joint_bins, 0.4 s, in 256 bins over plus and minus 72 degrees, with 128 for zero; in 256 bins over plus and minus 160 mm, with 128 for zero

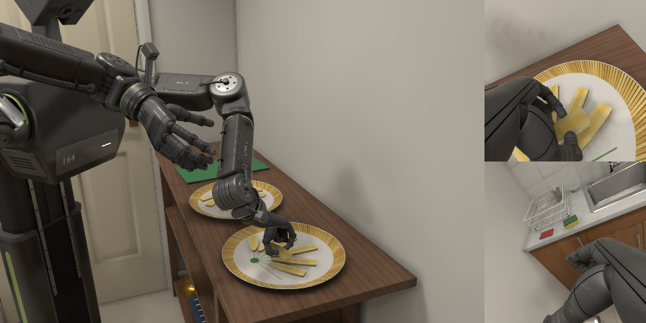R joints 142 40 -127 131 -125 69 10, 533 -128 1205, 73 53 -43, 47 -85 -25, 81, tips 13 -10 103, 18 89 104, 3 90 105, -11 90 102, -24 88 86. L joints 92 12 -126 85 62 -78 152, 574 102 866, 18 -8 -98, -45 -89 -1, 11, tips 14 -22 91, 15 -54 93, 5 -38 54, -8 -35 48, -18 -35 44. Torso joints 747. Base. Camera 851 -660 1379, -41 85 -33, 90 43 -3

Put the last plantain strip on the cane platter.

128 128 128 128 128 128 128 255 128 128 128 128 128 128 128 128 128 128 128 128 128 128 128 121 121 129 117 126 129 126 0 128 128 128 128 128 128 128 128 128 128 128 128 128 128 128 128 128 128 128
